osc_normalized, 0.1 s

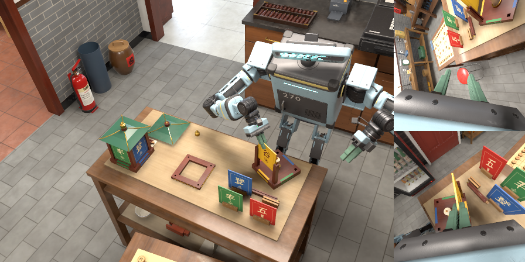R 465 -45 227, 28 56 -78, 89 -45 0, 3. L 483 315 350, 58 -41 -71, -57 41 -71, 40. Base. Camera 1603 400 1609, -56 -41 -72, -51 86 -9

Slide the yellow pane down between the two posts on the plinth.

[0.005, -0.005, -0.078, 0.000, 0.000, 0.000, 1.00, 0.000, 0.000, 0.000, 0.000, 0.000, 0.000, 0.28, 0.000, 0.000, 0.000]
